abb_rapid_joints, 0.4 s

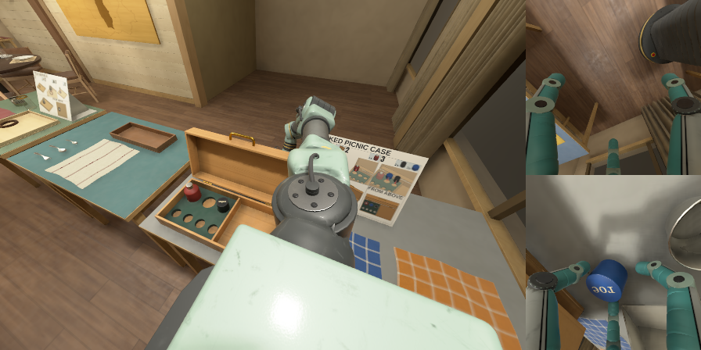R joints 80 82 -148 49 -39 76 -118, 205 -677 832, 2 39 -92, -87 -45 -21, 75, tips 0 -46 147, 39 22 146, -40 23 147. L joints 110 29 65 110 27 121 84, 123 597 1197, 0 0 -100, 0 -100 0, 142, tips 0 82 147, 71 -41 147, -71 -41 147. Torso joints 443. Base. Head -67 46. Camera 56 -75 1480, 27 -64 -72, -92 -39 0
T_ROB_R: MoveAbsJ [79.5,82.1,-147.6,48.5,-39.3,75.9,-117.8], vmax, fine, tool0;
T_ROB_R: g_MoveTo 75.0;
T_ROB_R: Set_thumb [0.0,-46.0,146.7];
T_ROB_R: Set_index [38.6,22.1,146.2];
T_ROB_R: Set_middle [-39.8,23.2,146.7];
T_ROB_L: MoveAbsJ [109.5,28.6,64.7,110.2,26.6,121.5,84.1], vmax, fine, tool0;
T_ROB_L: g_MoveTo 142.1;
T_ROB_L: Set_thumb [0.0,82.0,146.6];
T_ROB_L: Set_index [71.1,-41.1,146.5];
T_ROB_L: Set_middle [-71.1,-41.0,146.5];
Set_torso [443.0];
Set_base [0.0,0.0,0.0];
Set_head [-66.8,45.8];

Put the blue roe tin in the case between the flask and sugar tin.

T_ROB_R: MoveAbsJ [95.5,92.8,-143.5,66.7,-69.9,65.1,-91.4], vmax, fine, tool0;
T_ROB_R: g_MoveTo 76.5;
T_ROB_R: Set_thumb [0.0,-46.1,146.7];
T_ROB_R: Set_index [39.9,23.3,146.3];
T_ROB_R: Set_middle [-40.1,23.2,146.7];
T_ROB_L: MoveAbsJ [109.6,28.7,64.7,110.2,26.6,121.4,84.0], vmax, fine, tool0;
Set_base [-0.2,0.0,0.0];
Set_head [-66.7,45.7];
